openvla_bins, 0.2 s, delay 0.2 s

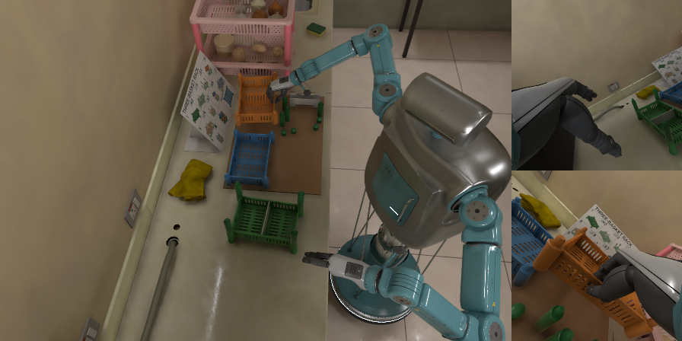R 79 -309 1770, -22 56 80, -98 -16 -15, 0, tips 15 38 124, 22 51 126, 3 52 125. L 190 246 1068, -29 16 94, 92 33 23, 96, tips 16 13 123, 21 -104 125, 4 -107 125. Base. Camera 1418, -6 -58 -81

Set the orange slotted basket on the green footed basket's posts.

126 144 100 127 115 110 0 128 128 128 128 128 128 128 128 128 128 128 128 128 128 128 255 128 128 128 128 128 128 128 128 128 128 128 128
